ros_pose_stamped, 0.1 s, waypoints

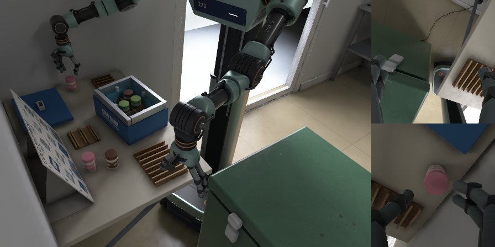R 389 -645 971, 0 1 -100, 28 -96 -1, 55, tips 0 -37 145, 12 36 146, -12 36 147. L 657 237 1086, 0 0 -100, 0 -100 0, 126, tips 0 75 145, 12 -74 147, -12 -74 147. Base. Camera 1144 537 1806, -64 -40 -66, -58 81 7
right_pose: {position: {x: 0.3893, y: -0.6446, z: 0.9712}, orientation: {x: -0.990, y: -0.140, z: 0.001, w: 0.004}}
right_gripper: {position: 0.0554}
right_thumb: {thumb_x: 0.0000, thumb_y: -0.0368, thumb_z: 0.1453}
right_index: {index_x: 0.0115, index_y: 0.0357, index_z: 0.1464}
right_middle: {middle_x: -0.0115, middle_y: 0.0358, middle_z: 0.1468}
left_pose: {position: {x: 0.6568, y: 0.2366, z: 1.0862}, orientation: {x: -1.000, y: 0.000, z: 0.001, w: 0.001}}
left_gripper: {position: 0.1261}
left_thumb: {thumb_x: 0.0000, thumb_y: 0.0751, thumb_z: 0.1454}
left_index: {index_x: 0.0115, index_y: -0.0741, index_z: 0.1465}
left_middle: {middle_x: -0.0115, middle_y: -0.0741, middle_z: 0.1465}
base: {forward: 0.0000, left: 0.0000, turn_left: 0.000}

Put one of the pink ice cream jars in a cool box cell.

right_pose: {position: {x: 0.3906, y: -0.6509, z: 0.9694}, orientation: {x: -0.992, y: -0.125, z: 0.001, w: 0.000}}
right_gripper: {position: 0.0560}
right_thumb: {thumb_x: 0.0000, thumb_y: -0.0367, thumb_z: 0.1454}
right_index: {index_x: 0.0115, index_y: 0.0352, index_z: 0.1464}
left_pose: {position: {x: 0.6561, y: 0.2372, z: 1.0864}, orientation: {x: -1.000, y: 0.000, z: 0.001, w: 0.000}}
base: {forward: -0.0005, left: -0.0007, turn_left: 0.000}
